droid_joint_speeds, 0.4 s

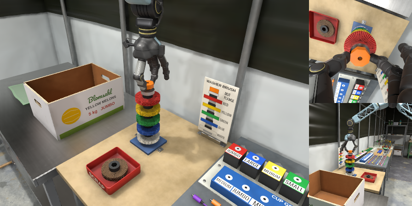R joints -4 50 25 80 -23 56 5, 806 261 299, 0 0 -100, 87 49 0, 38, tips 0 -33 175, 30 95 176, 0 28 178, -30 94 176. Torso joints 632. Camera 441 -408 664, 43 74 -51, 86 -51 0

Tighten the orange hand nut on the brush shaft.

[-0.24, -0.07, -0.40, 0.01, 0.35, -0.08, 1.55, 0.85, 0.000, 0.000, 0.000, 0.000, 0.000, 0.000, 0.000, 0.000, 0.000, 0.000, 0.000, 0.000, 0.000]
